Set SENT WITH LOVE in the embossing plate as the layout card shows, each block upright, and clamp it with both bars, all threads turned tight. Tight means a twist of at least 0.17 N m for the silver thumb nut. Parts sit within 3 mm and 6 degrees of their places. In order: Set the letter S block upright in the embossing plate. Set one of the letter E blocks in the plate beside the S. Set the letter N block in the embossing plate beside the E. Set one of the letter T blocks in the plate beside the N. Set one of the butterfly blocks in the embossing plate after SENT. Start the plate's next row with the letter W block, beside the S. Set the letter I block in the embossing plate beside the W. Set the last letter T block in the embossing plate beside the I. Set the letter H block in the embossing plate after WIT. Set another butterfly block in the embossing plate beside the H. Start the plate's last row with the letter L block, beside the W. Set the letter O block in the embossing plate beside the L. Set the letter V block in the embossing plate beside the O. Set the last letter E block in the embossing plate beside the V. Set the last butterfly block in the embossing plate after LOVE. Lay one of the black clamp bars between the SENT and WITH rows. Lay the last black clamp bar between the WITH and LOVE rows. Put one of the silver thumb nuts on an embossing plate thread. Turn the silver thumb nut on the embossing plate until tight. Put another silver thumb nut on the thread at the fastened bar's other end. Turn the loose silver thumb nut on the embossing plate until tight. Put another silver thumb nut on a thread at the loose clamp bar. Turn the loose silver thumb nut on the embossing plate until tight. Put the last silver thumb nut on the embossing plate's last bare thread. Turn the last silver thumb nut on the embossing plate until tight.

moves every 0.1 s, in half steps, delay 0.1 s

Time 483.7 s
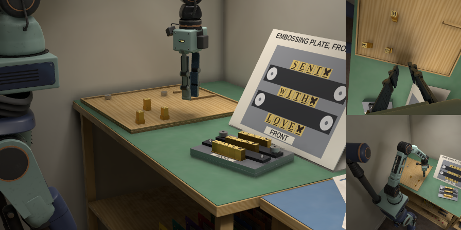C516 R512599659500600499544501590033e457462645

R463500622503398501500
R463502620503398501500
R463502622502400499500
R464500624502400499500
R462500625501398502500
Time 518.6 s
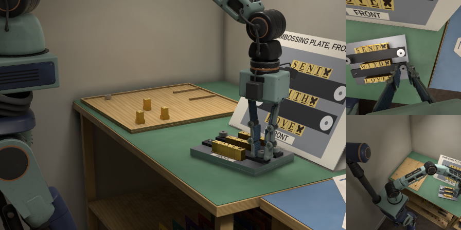C516 R551609558500600500570500428020e487496600

R500498500498618501500
R500498500498618501500
R500498500498612501500
R500498500498568501500
R500498500498524501500
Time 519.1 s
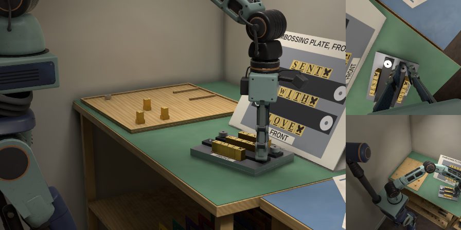C516 R551609558500600500468500405020e488500606

R500498500500504500500
hold
R500498500500492500510
R500498500500450500508
R500498500500406500500
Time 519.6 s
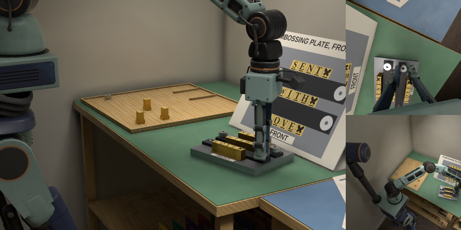C516 R551609558500600500460500408020e489501606

R500500500500386500500
R500500500500382500500
R500500500500382500500
R498500501503378501500
R498502501503382501500
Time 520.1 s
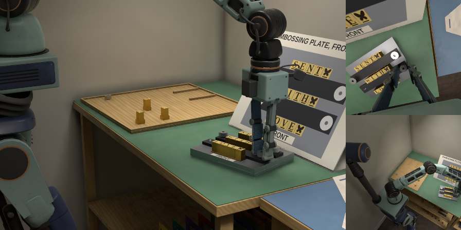C516 R551609558500600500556500417029e487497601

R500500500502380499500
R500500500502380499500
R499500498500380500500
R500500500500382500500
R501500502502380499500
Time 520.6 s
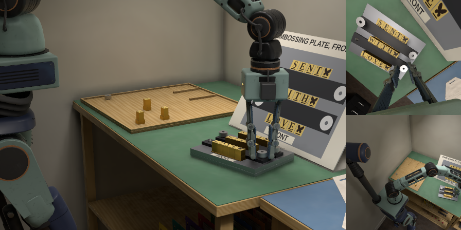C516 R551609558500600500599500514029e484494594

R500500500502384499500
R499500498502382499500
R498502501500380500500
R500500500500380500500
R498502501501382502500
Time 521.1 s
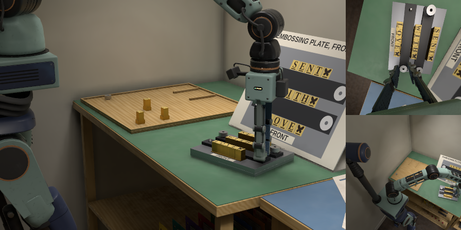C516 R551609558501600500530500595029e482492586

R500502500503382501500
R500502500503382501500
R500502500502380499500
R498502501502380499500
R498502501502382499500
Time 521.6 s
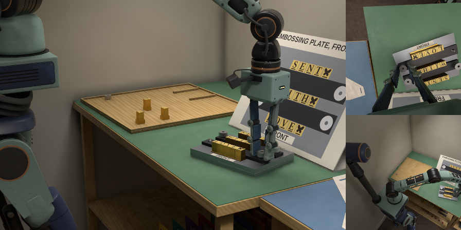C516 R551609558500600500428500569028e479493578

R500502500500380500500
R501502502502380499500
R501502502502382499500
R499502498502382499500
R500502500502382499500
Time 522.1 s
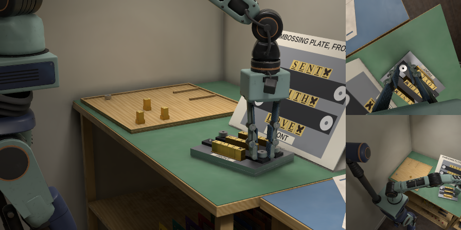C516 R551609557500600500406500465029e476495571

R501502502502388499500
R499502503500430500500
R498502501500474500500
hold
hold
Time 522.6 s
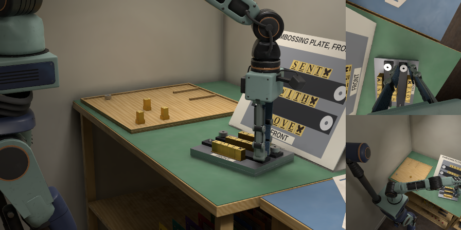C516 R551609557500600500456500410029e474497567

R500500500500546500472
R499500498500592500500
R502500499498610501500
R501500497498608501500
R499500498498606501500
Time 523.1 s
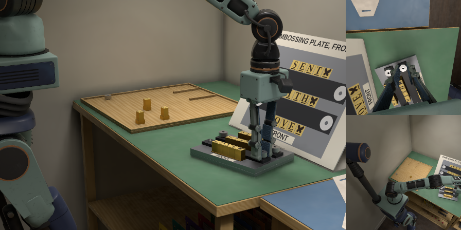C516 R551609558500600501416500446022e475495570

R499498498498608501500
R499498496498606501500
R499498496498608501500e510494522
R497498497497608503500
R497498497497608503500
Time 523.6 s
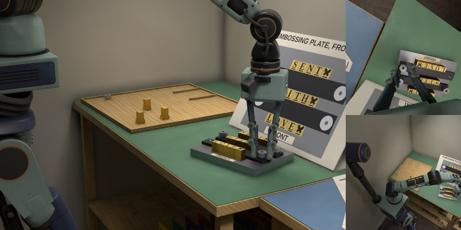C516 R551609558501600501409500541022e478493576

R495498498499608503500
R495498498498610501500
R495498498498608501500
R496500499499606503500
R496500499499608503500
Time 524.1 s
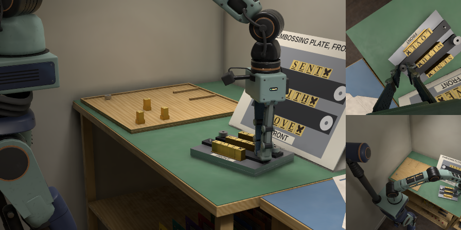C516 R551609557501600501487500599022e480492583

R496500499499608503500
R496498499499608503500
R496498501499608503500
R498498501498610501500
R499498498498600501500
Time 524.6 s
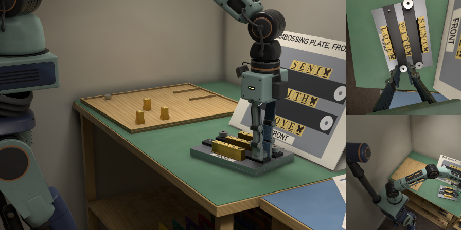C516 R551609558500600501577500564022e483493590

R499498498498564501500
hold
hold
hold
R499498498500550500500
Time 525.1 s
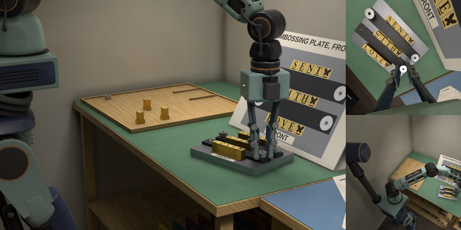C516 R551609558500600500598500522020e484494594

R499498498500600500500
R500498500498618501500
R500498500498620501500
R501498502498620501500
R502498499498610501500
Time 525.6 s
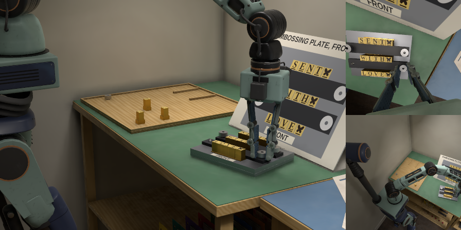C516 R551609558500600500584500445023e486496598

R503498501500568500500
R500498500500526500500
hold
hold
hold
hold
